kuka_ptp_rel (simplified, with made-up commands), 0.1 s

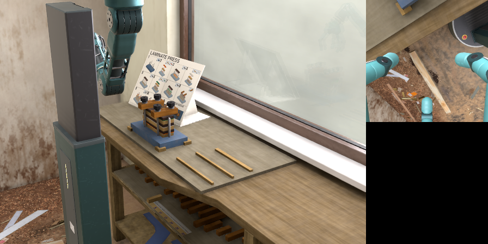R joints -86 28 98 -32 -98 -138, 172 460 250, 0 0 -100, -85 -52 0, 90, tips 0 -54 152, 46 27 152, -46 27 152. Torso joints 788. Base. Camera -607 -1534 926, 48 80 -37, 86 -51 0

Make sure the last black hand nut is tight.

PTP_REL {A1 -0.10, A2 0.11, A3 -0.28, A4 -0.24, A5 0.00, A6 0.14}
GRIP(90.9)
